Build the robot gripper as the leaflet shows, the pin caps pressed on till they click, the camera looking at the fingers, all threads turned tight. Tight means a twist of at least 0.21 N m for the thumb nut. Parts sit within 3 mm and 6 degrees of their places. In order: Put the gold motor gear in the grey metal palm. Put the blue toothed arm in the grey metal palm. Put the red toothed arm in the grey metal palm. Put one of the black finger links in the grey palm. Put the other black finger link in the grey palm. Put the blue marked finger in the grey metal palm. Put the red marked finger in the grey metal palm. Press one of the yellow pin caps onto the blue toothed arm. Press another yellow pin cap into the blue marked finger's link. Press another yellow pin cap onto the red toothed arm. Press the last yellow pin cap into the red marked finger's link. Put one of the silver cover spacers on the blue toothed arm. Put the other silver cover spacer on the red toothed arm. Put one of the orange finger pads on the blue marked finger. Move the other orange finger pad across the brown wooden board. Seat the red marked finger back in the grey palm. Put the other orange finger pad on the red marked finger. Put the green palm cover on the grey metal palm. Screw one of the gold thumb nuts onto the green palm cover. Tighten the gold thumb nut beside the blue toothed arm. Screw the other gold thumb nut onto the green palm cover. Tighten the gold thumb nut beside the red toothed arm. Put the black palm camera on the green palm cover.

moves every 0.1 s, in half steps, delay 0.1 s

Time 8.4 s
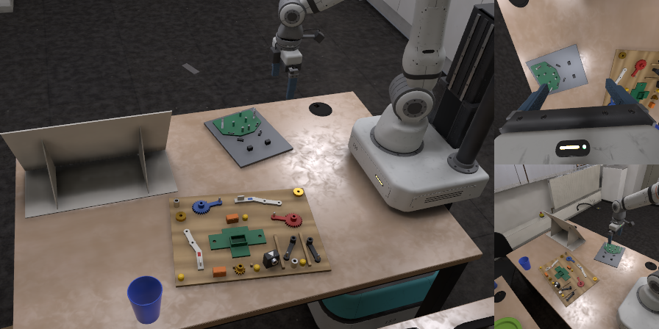C543 R539704558500600500531500405110e621603552

hold
R500494500
R500480500e500482500
R500462500e500464500
R500450500e500452500
R500448500e503454500
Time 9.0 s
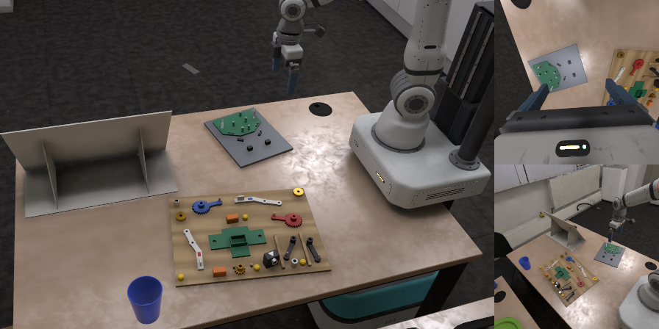C543 R539699558500600500531500405110e621599552

R500450500e503456500
R500458500e500456500
R500474500e493462501
hold
hold
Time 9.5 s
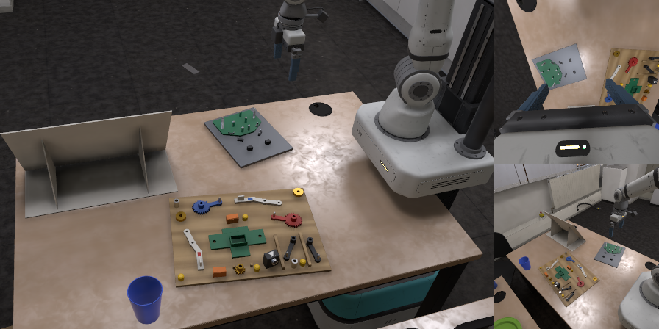C543 R539689558500600500531500405110e621588552

hold
hold
hold
B501500500
B507500500
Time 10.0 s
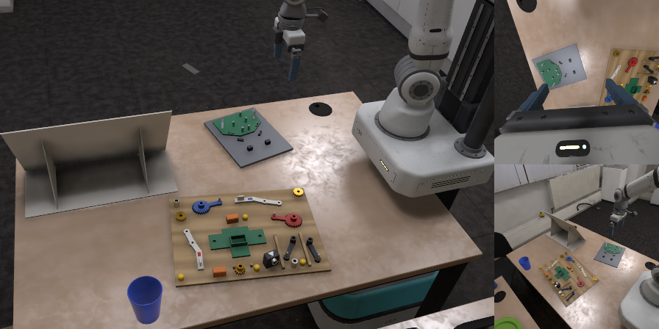C543 R539689558500600500531500405110e621588552

B517500500
B524500500
B522500500
hold
hold
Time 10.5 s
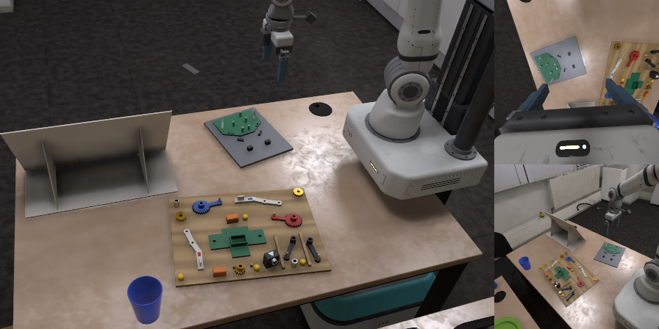C543 R530689555500600500531500405110e613588550

hold
R489486502498490504460
R471472507497476511460
R444460515490460519460
R415458522487448525460
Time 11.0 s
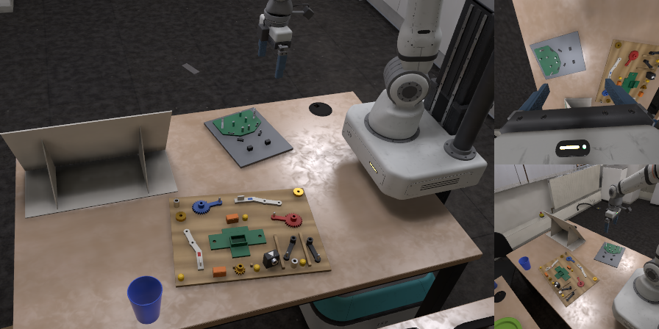C543 R527685556495600498541500409103e613588549

R389462530483440526460
R381462532480438526460
R376462533478438523460
R376462533475440520460
R382468531475440517468
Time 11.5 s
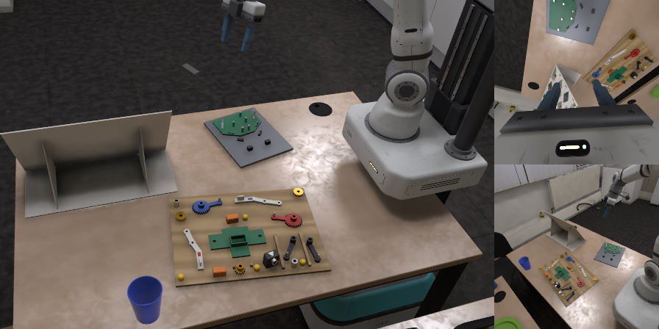C543 R500675563482595475581500441058e598590555

R395474527474442516500
R423490519477452510500
R451504512484468506500
R479508503490484504500
R494502500
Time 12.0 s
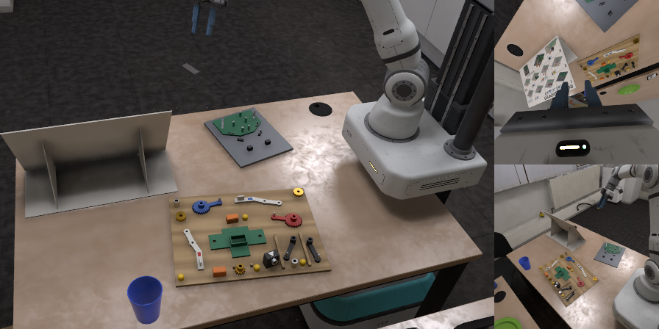C543 R479672568489587452597500477030e573603567

hold
hold
R504498483503502500500
R510500464504502499500
R519520434506504497500
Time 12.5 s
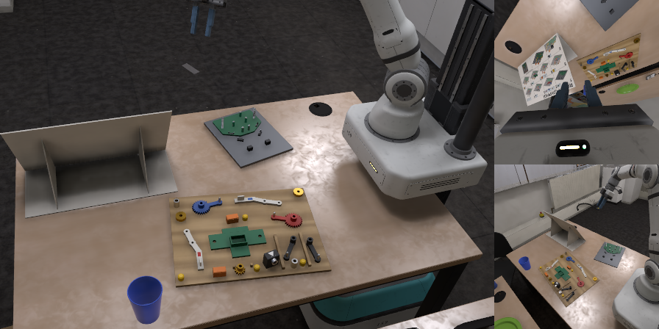C543 R479672567488587452597500477030e572603567

R523544412509508498500
R528564397510510496500
R530570390511512498500
R531574388513512496500
R531574388514512495500
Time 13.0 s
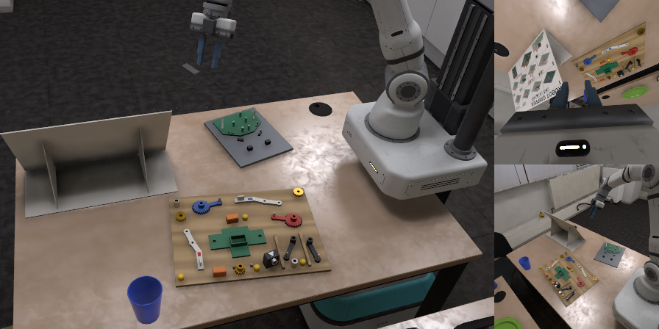C543 R486685543487591460595500470030e578598556

R530572387514512495500
R530574387512514495500
R531574388512514495500
R531574388513512494500
R530572387513512494500
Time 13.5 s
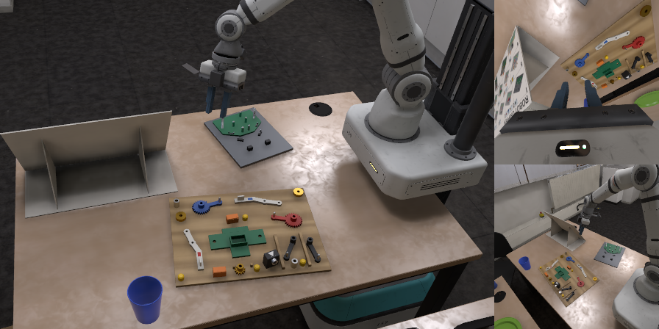C543 R493704515487595472591500459030e578598544

R530574387513512494500
R529574388510514493500
R530574387510514493500
R530574387512514492500
R531574388512512492500
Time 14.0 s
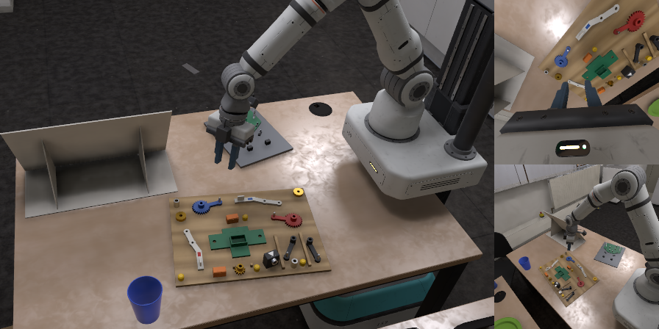C543 R501723486490598484586500449030e571604527

R530574390512512492500
R530574390510512493500
R530574387509514492500
R531576388509512492500
R528574397507510493500
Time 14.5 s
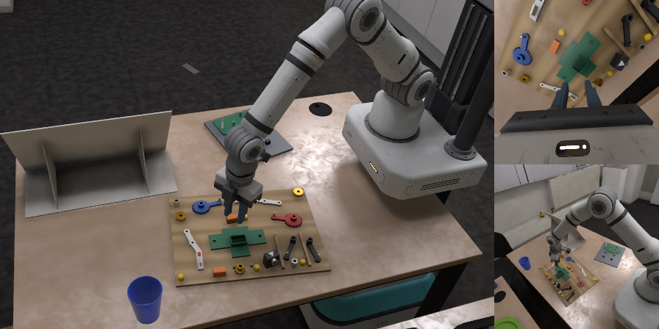C543 R508742458496600495580500439030e565619505

R525570408506508495500
R519556434504506496500
R511542461
R505522485500502500500
hold
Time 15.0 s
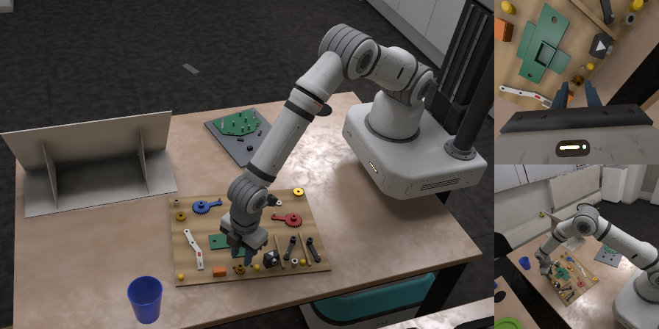C543 R513756441500600500576501436030e562635489

hold
R500498500
hold
R499502499
R497506494500498497500
R496512493
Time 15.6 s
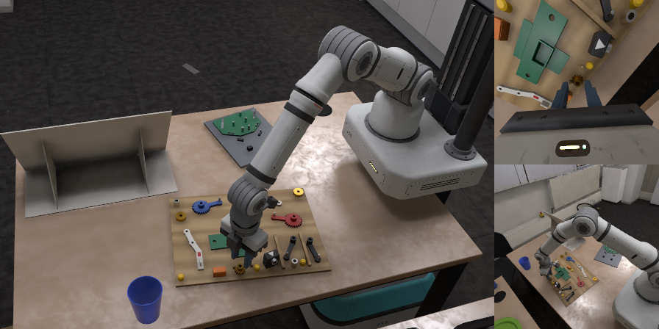C543 R513757440500600500576500435030e562636489

R497520494500498500500
R499524499
R501524501
R500518500
R500512500
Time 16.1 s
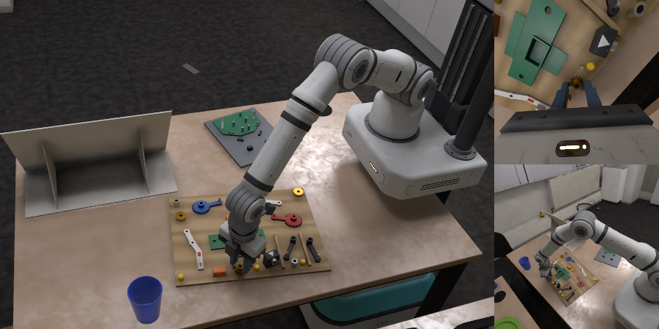C543 R513762439500600500577500436030e560640487

R500508500
hold
hold
R500500500500500500470
hold
hold
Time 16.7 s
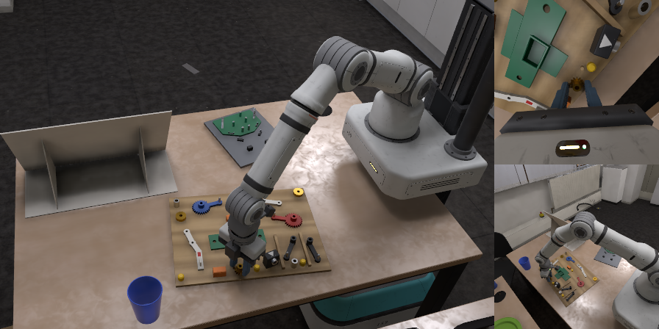C543 R512764439500600500577500436030e560641487

hold
hold
hold
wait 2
R501480501
R501458504500502500500
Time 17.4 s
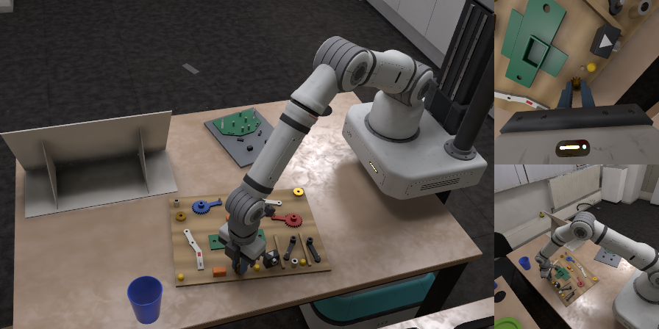C543 R512764439500600500577500436015e560641487

R500432521500508500500
R499426544500516500500
R500442581500526500500
R500468610500536500500
R502488630501546499500
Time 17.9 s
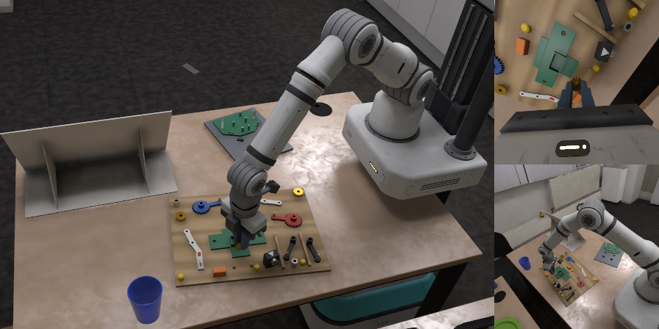C543 R513749451500600500568500426015e563629494

R501496636501552499500
R501498639501554499500
R501500639500556500500
R501500639500556500500
R503500640501556499500
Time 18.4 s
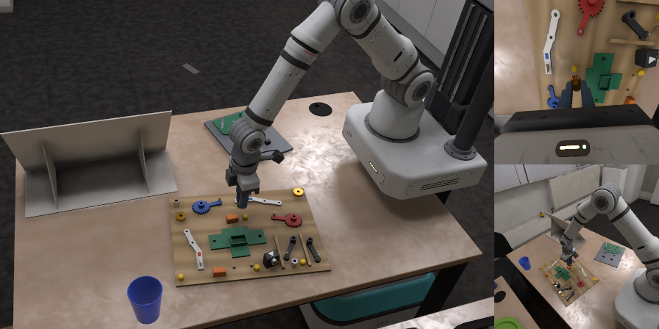C543 R513749485500600499528499404015e562617512

R500498640503554500500
R500498640503554500500
R501498639501556501500
R501500639500556500500
R501500639500556500500
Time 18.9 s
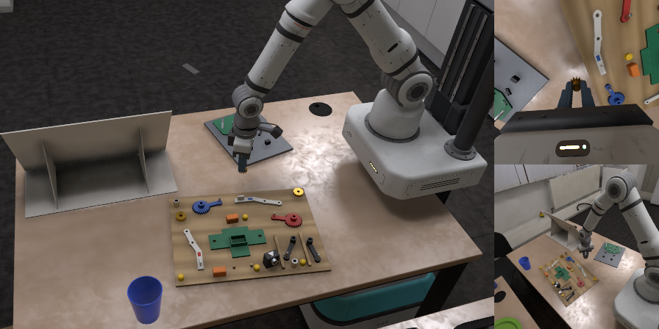C543 R513749520500600499480499402015e560612531

R500500637501554499500
R500500637503556500500
R500500640503556500500
R500500640503556500500
R498500639501554499500
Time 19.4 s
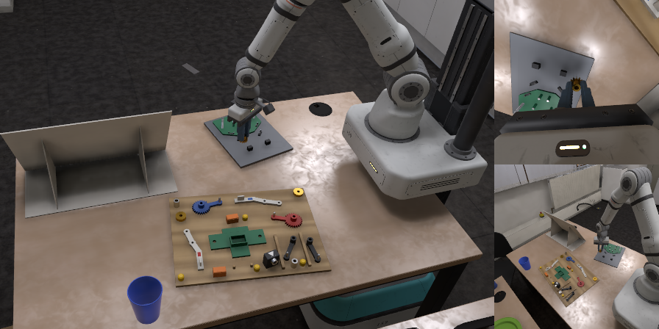C543 R513749555500600500436500423015e560610551

R498500639500552500500
R498500639500550500500
R499502633503544500500
R499506619503536500500
R498512588503524500500
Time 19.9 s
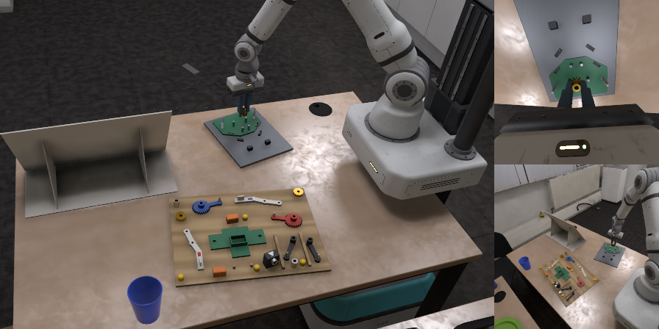C543 R513749589500600500410500457015e561612570

R499518555500514500500
R499514525
hold
hold
hold
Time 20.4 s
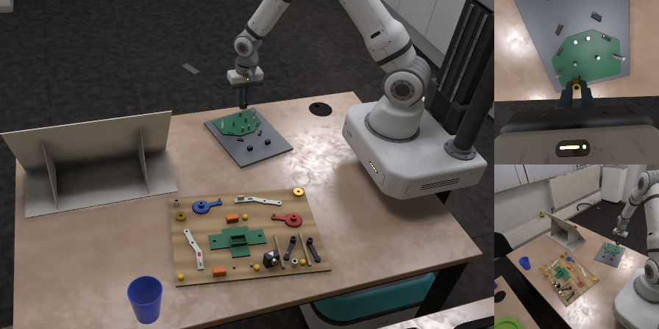C543 R513752599500600500406500465015e560616578

hold
R493500501
R490502501501498499500
R490512501
R494520500
R499522501
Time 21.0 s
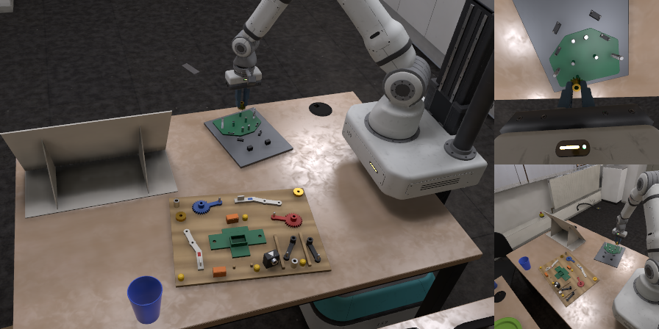C543 R511753599500600500407501464015e558617578

R500516500
R500510500
R500508500
R500512500
R500516500
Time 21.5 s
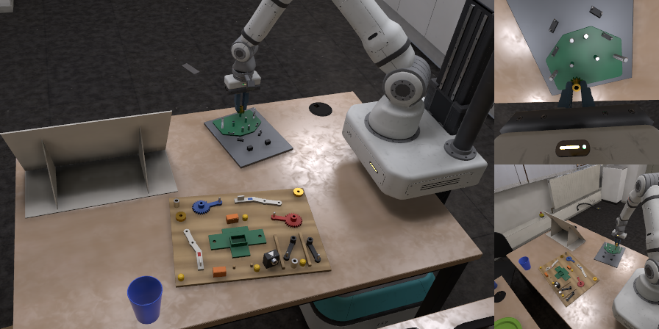C543 R511757599500600500407501464015e556620579

R500518500
R500518500
R500514500
R500508500
R500502500
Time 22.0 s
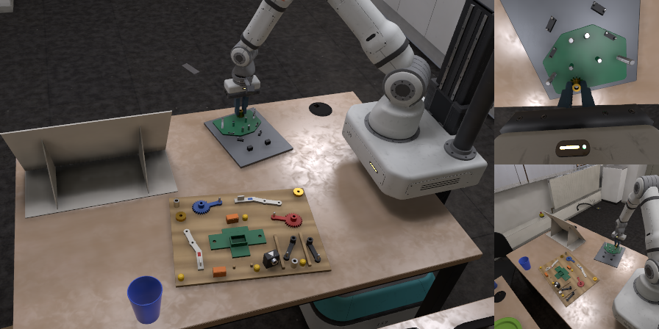C543 R511761599501600500407501464015e554623580

hold
hold
R500502500500498500510
R500502500500498500508
R500502500500500500500
hold
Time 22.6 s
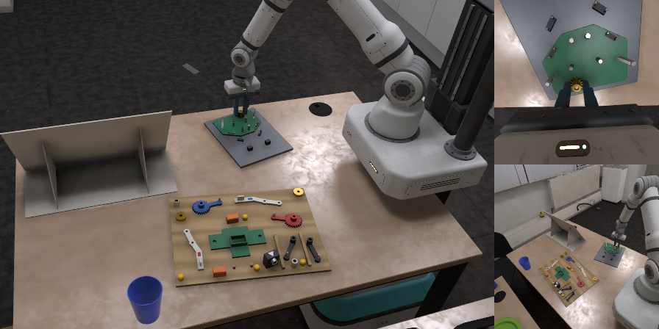C543 R511762599500600500407501463023e554623580

R500488500500500500509
R500470500
R498454489
R493446466500496500500
R484454434500492500500
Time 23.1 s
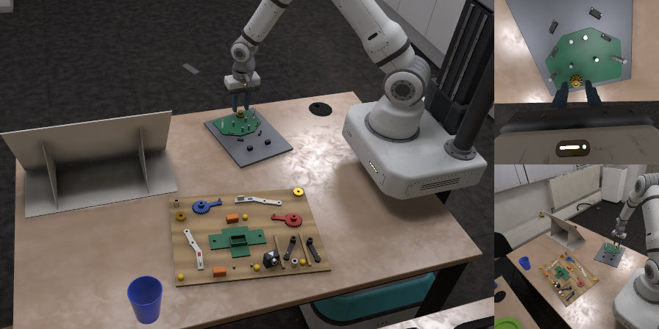C543 R511755598500600500407500463032e556620579

R475472404500488500500
R469490382500486500500
R468498372500484500500
R468498372500484500500
R468498372497484500500
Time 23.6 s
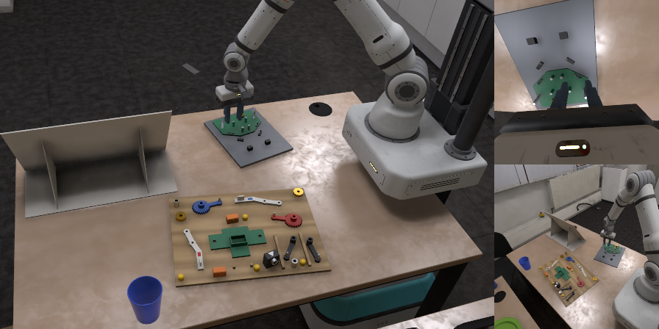C543 R504750571500600501412501453032e556615564

R468500372497482500500
R468500372499482501500
R468500372500482500500
R467500374500482500500
R467500374499482499500
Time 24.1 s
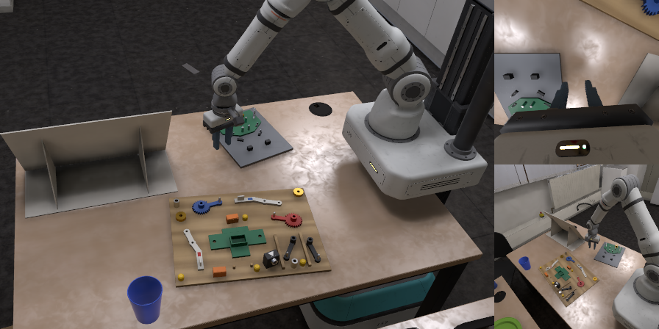C543 R496750539500600501420501440032e552617545

R468500372497484500500
R468500372499484501500
R468500372499482501500
R468506378499482501500
R472516391499486501500
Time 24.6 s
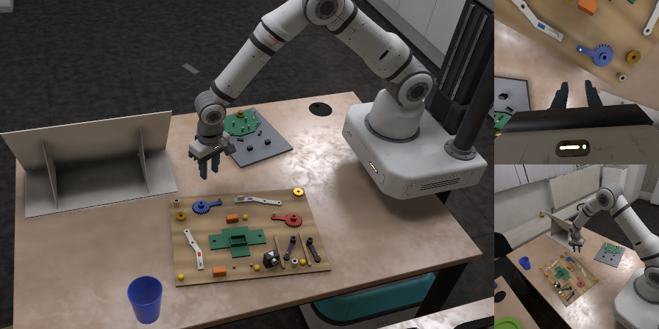C543 R488750507500600501430501428032e549623528

R479528417500490500500
R488534451499492499500
R495530480
R499516496499498501500
hold
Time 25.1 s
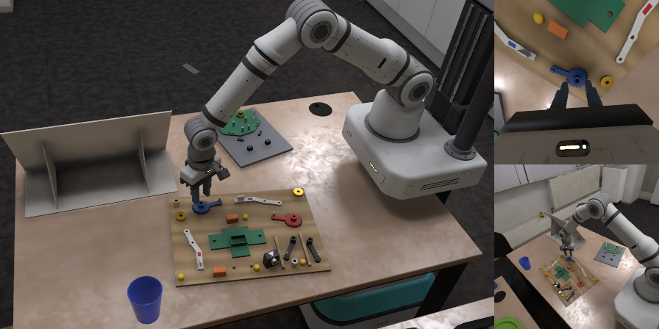C543 R485757492501600501436501423032e545633517

hold
hold
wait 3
R501498501
hold
hold
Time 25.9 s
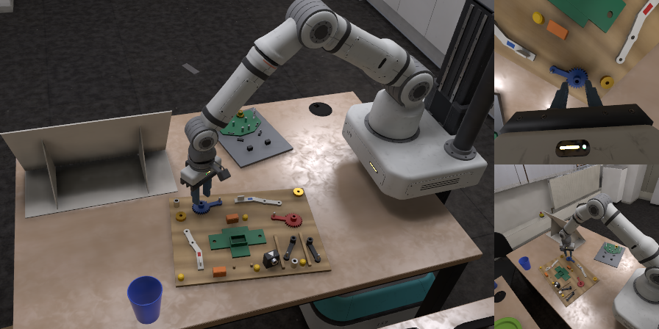C543 R485757492500600501436500423032e545633517

hold
R499512499
R499524499
R499532499
R500528500499500501500
R503520500
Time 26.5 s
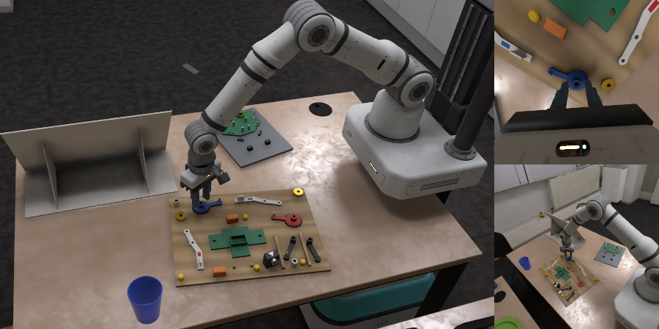C543 R484761492500600501436500423032e544635517

R501512501
R499506499
hold
hold
R501498501500500500468
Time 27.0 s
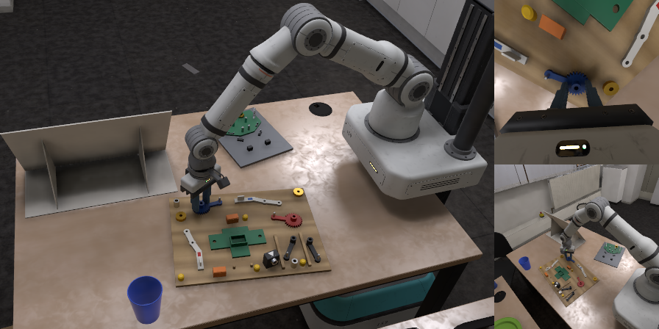C543 R484764492499600500436500423032e543637516

hold
hold
R500500500
hold
hold
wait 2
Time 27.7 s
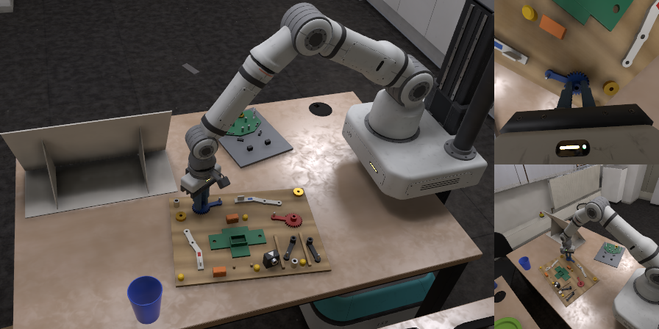C543 R484764492500600500436500423016e543637516

R501480501
R503460506500502500500
R507440523500506500500
R517438549499512499500
R527452584499518499500
R535474611501524499500
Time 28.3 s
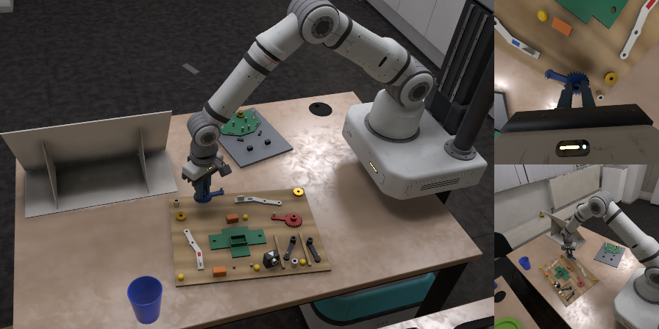C543 R486754497500600500433499426016e547629520

R541492627501526499500
R541498630501526499500
R543500631500526500500
R541500630503528500500
R543500631501528499500
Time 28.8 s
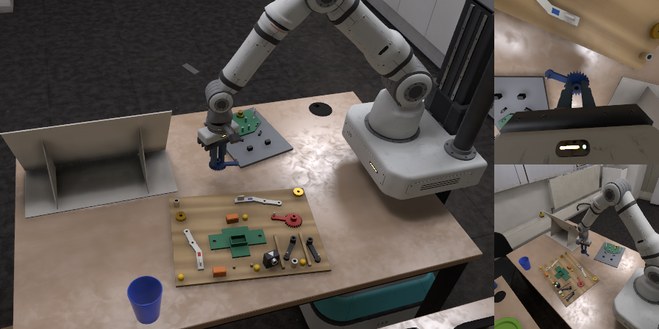C543 R495751527500600499418499442016e551619537

R543498631501528499500
R541500632500528500500
R541500630503526500500
R541500630501526499500
R541500630501526499500
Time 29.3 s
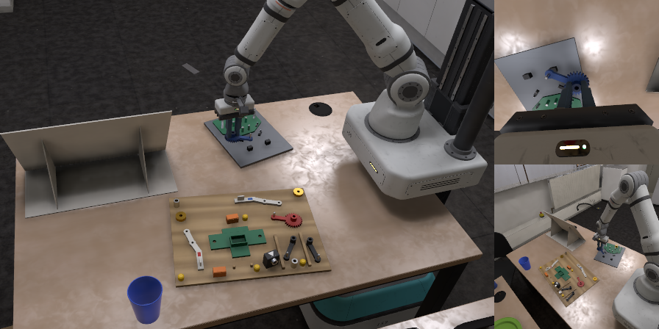C543 R506751560500600499407500464016e555614556

R539502624500526500500
R535506611503522500500
R526512579503516500500
R516518550501510499500
R506514522
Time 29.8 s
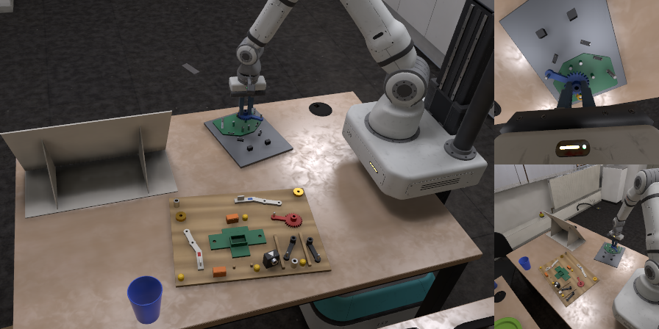C543 R515752588500600500401500483016e560614572

hold
R500500500
hold
hold
R500504500
R500506500
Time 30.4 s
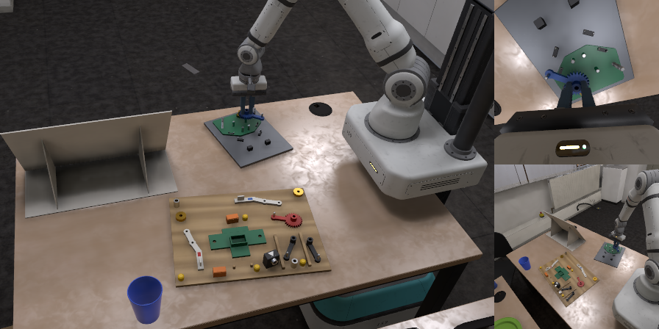C543 R516754591500600500401500485016e559615575

R500510500500502503500
R500510500
R501510501500500500500
R499510501
R500512500
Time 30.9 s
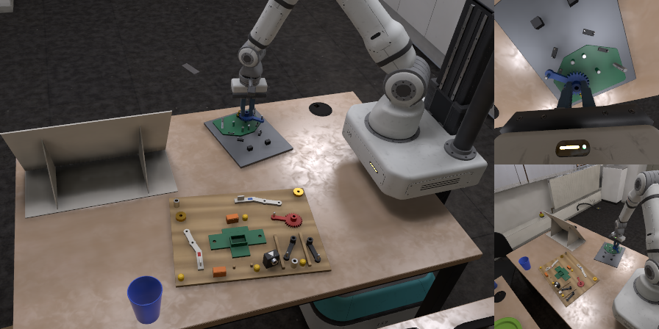C543 R516756591499600500401499485016e558617575

R500516500
R500518500
R500518500
R500514500
R500508500
